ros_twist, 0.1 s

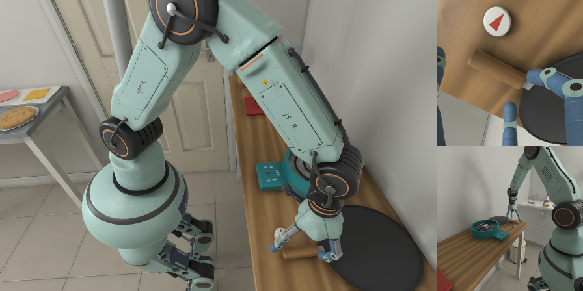R 393 -243 59, 0 -2 -100, 100 5 0, 85, tips 0 -88 145, 28 16 147, -28 16 147. Base. Camera 207 -500 625, -2 74 -67, 100 -4 -8

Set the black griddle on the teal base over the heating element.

twist: {linear: {x: 0.003, y: -0.002, z: -0.104}, angular: {x: 0.01, y: 0.13, z: 0.00}}
gripper: {position: 0.085}
thumb: {thumb_x: 0.000, thumb_y: 0.000, thumb_z: 0.000}
index: {index_x: 0.000, index_y: 0.000, index_z: 0.000}
middle: {middle_x: 0.000, middle_y: 0.000, middle_z: 0.000}
cmd_vel: {linear: {x: 0.000, y: 0.000}, angular: {z: 0.00}}
